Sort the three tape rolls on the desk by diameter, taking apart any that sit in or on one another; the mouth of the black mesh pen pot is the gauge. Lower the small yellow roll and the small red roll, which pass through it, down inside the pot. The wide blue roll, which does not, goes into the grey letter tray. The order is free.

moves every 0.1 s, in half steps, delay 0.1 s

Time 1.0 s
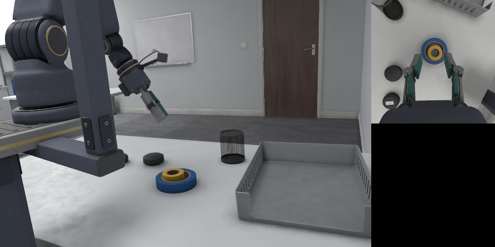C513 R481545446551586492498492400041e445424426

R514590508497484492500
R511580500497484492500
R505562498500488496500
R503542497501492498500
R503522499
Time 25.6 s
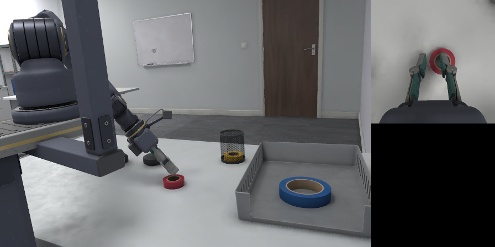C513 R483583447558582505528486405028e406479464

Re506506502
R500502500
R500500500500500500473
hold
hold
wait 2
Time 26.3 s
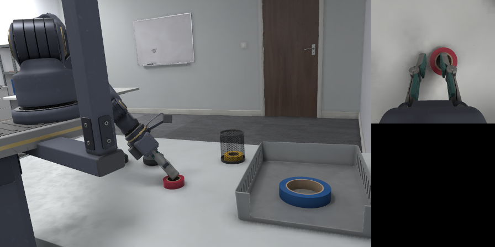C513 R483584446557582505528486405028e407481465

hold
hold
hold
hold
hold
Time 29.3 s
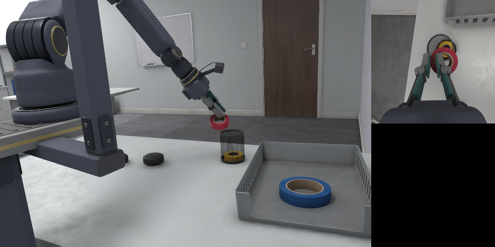C513 R525550480559579518478538410011e446447454

R542522513504504502500
R523532507
R507538503
R500538500
R500536500500502500500
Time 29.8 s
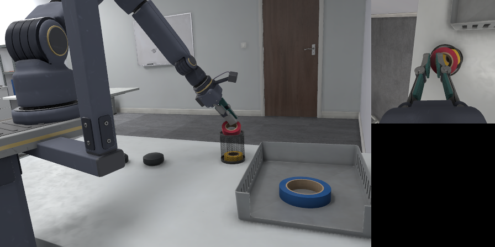C513 R532558482558579519475539411011e455454456

R500534500
R500534500
R500530500
R500524500
R500518500
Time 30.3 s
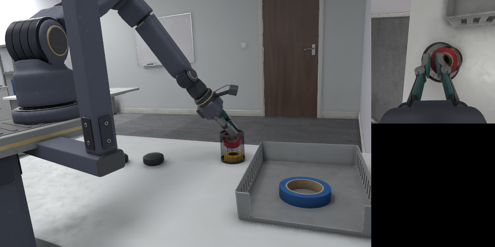C513 R533567482559579519475540412011e457462460

R498516499500500500510
R498510499500500500506
R500504500
hold
hold
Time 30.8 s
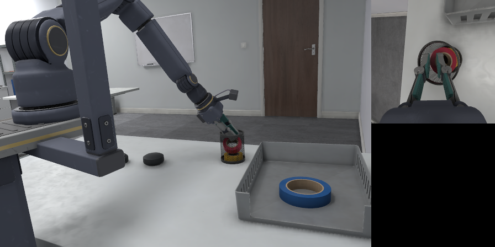C513 R533570482559579519475540412016e457465461

hold
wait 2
R498488499
R494474498
R492460499
R488450497500500500540
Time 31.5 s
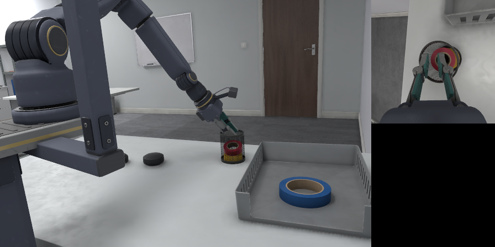C513 R532567482559579519475540412017e456462460

R477444493500500500540
R468442489500500500540
R462444488500500500540
R462448488498500499540
R470462490498500499540
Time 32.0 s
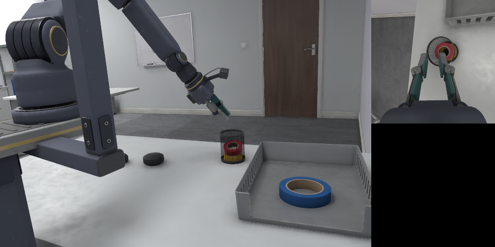C513 R525552480559579519475540412025e448449455

R481476494500500500540
R491488496500500500540
R498496499500500500540
R500500500500500500536
hold
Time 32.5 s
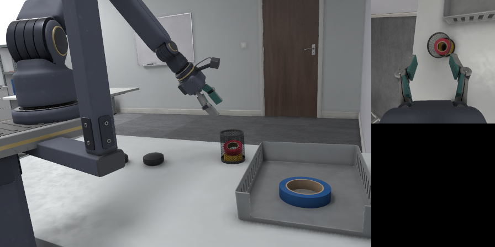C513 R520546478559579519475539412069e442443452

hold
hold
hold
hold
hold
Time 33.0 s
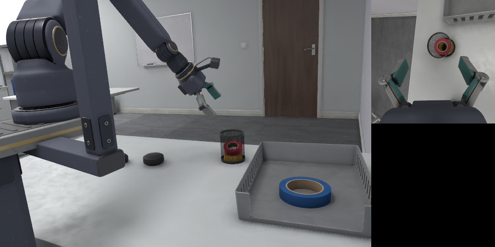C513 R520546478559579519475539412096e442443452

hold
hold
hold
hold
hold
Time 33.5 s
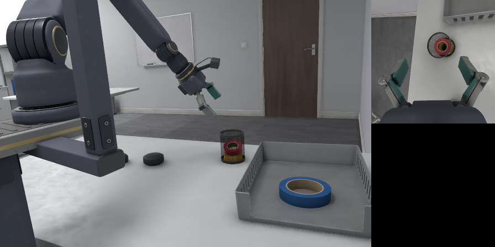C513 R520546478559579519475539412096e442444452

hold
hold
hold
hold
hold
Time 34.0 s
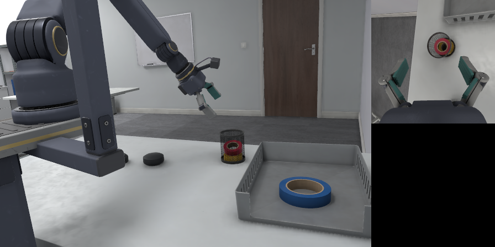C513 R520546478559579519475539412096e442444452

done
